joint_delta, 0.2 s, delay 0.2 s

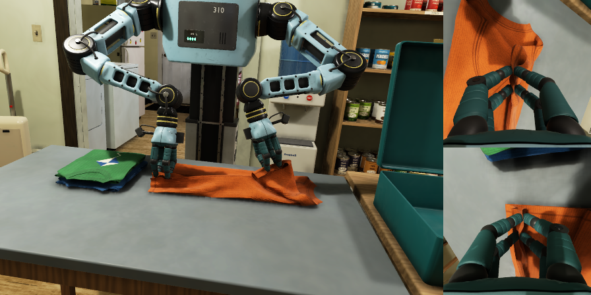R joints 57 30 -102 108 34 -74 -88, 390 -61 46, 31 0 -95, -95 1 -31, 0, tips 19 2 129, 19 15 130, -19 11 130, -19 -3 131. L joints 42 54 -83 125 -148 100 93, 341 250 91, 17 40 -90, 91 27 30, 0, tips 18 1 130, 19 -14 130, -19 -14 130, -19 2 131. Torso joints 807. Base. Camera 1241 210 413, -95 -12 -30, -14 99 6

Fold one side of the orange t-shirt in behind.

R476498471517404491556501t500526480i500460471m500460469r500539465 L428535470531383435634501t501472479i500542469m500542469r500462464
